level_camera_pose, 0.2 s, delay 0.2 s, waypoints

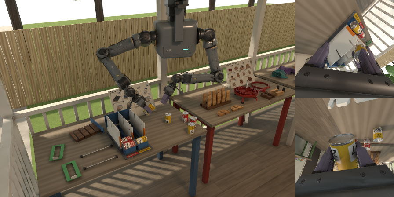R -22 813 1434, 64 77 2, -34 26 90, 53. L 94 786 1512, -51 79 -35, -26 -53 -81, 74. Base. Camera 1872, -2 44 90, 100 4 0
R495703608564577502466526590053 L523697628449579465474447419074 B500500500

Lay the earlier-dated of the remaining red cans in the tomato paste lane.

R479707602529596501455513588042 L542712643466591477465465413074 B500500501
